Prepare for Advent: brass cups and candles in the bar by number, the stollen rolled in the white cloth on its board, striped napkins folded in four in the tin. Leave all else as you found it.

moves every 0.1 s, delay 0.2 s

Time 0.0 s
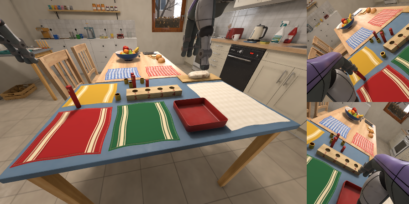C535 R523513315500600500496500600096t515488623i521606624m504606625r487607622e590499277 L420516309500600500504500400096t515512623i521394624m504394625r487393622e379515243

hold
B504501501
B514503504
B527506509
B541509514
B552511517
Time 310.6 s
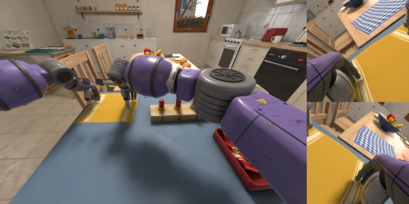C535 R468580361500600501497499600052t515513625i521580626m504580626r487581621e534530297 L424580360500600500503500400052t514486625i521420625m504420626r487419622e394531267

L500503500
hold
hold
Rt500505500i500495500m500495500r500495500 Lt501493500i500505500m500505500r500505500
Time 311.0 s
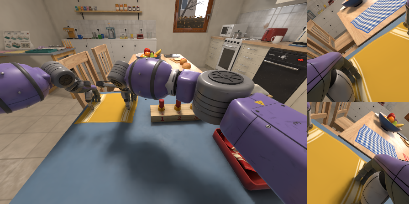C535 R468581361500600501497499600052t515513625i521580626m504580626r487581621e534531297 L424581360500600500503500400051t514486625i521420625m504420625r487419622e394532267

hold
Rt500505500i500495500m500495500r500495500 Li500505500m500505500r500505500
Rt500505500i500495500m500495500r500495500 Lt500495500i500505500m500505500r500505500
Rt500505500 Li500502500m500501500r500506500
Lt500490498i500505499m500502499r500505500
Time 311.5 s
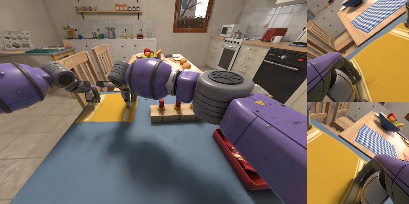C535 R468581361500600501497499600042t515517625i521574626m504574626r487574622e534531297 L424581360500600500503500400040t515481625i521426625m504426625r487425622e394532267

Rt500504499i500497499m500498499r500495500 Lt501483496i500508498m500505499r500504500
Rt501511498i500493499m500496499r500493500 Lt501483496i500509498r500503500
Rt501516497i500490498m500495499 Li500507499m500505499r500503500
Lt500499500i500503500m500503500r500504500
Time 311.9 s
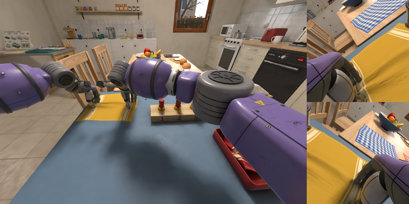C535 R468581361500600500497500600032t515523624i521569625m504570625r487568622e534531297 L424582360500600500503500400018t516465622i521434624m504431624r487431622e394532267

Rt500505499m500497499r500496500 Lt500504502i500500501r500504500
Rt500499500i500499500m500497500r500496500 Lt499506502i500498501m500501501
Rt500496501i500501501r500496500 Lt500505502r500503500
Rt499488502i500510502m500506501r500509500
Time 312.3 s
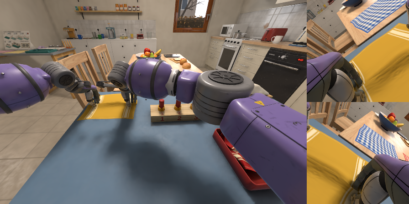C535 R468582361500600501497499600015t516534622i521561624m504566624r487563622e534531297 L424582360500600500503500400016t516465622i521436624m504433624r488436622e394532267

Rr500508500 Lt500503501i500499501
Rr500509500 Lt500503501r500501500
Rt500495501i500503500r500503500
R500500500 L500500500r500501500
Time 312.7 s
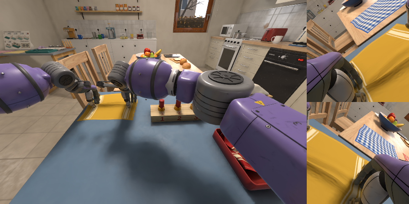C535 R468581361500600501497499600032t515524624i521571625m504571625r487570622e534531297 L424581360500600500503500400020t515469624i521435625m504434625r488438622e394532267

Rt500497501
Lr500501500
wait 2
R500502500 L500502500
R500503500
Rt501500500 L500503500
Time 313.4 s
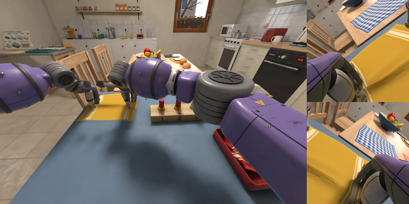C535 R468581361500600501497499600035t515521625i521572625m504572625r487572622e534531297 L424581360500600501503501400021t515471624i521435625m504434625r488439622e393532267

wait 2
Rt500505500i500495500m500496500r500495500 Lt500496499i500502500m500502500
Lt501489497i500505498m500504499
Rt500506500i500495500m500496500r500495500 Lt501483495i500509498m500505499
R500504501t500506500i500495500m500496500r500495500 Lt501484495i500509498m500505499r500501500
Rt500506500i500495500m500496500r500495500
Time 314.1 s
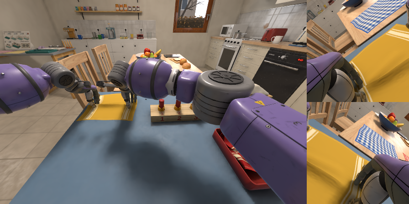C535 R468581361500600500497500600028t515525625i521567625m504568625r487567622e534531297 L424582360500600500503500400007t516461622i521440624m504437624r488439622e393532267

Rt501506500i500495500m500496500r500495500 Li499505499m500503500r500503500
R500504501t501506499i500495500m500495500r500495500 Lt501496499m500503500
Rt501507499i500495500m500495500r500495500 Lt501495498i500505498r500503500
Rt500506500i500495500m500495500r500495500 L499501501t501494498i500506498m500503499
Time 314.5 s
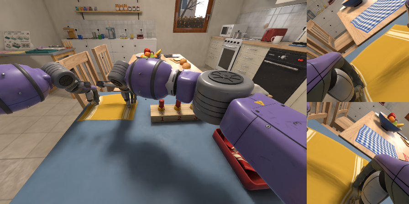C535 R468581361500600500497500600017t515529625i521561625m504563625r487561622e534531297 L424582360500600500503500400000t516454620i520444623m504442624r488442622e393532267

Ri500495500m500495500r500494500 Lr500502500
Rt500505500i500494500m500495500r500494500 Lt501494498
Rt500507500i500494500m500495500r500494500 Lt501494498i500507498m500501500r500502500
Rt500507499i500494499m500495500r500494500 Lm500501500
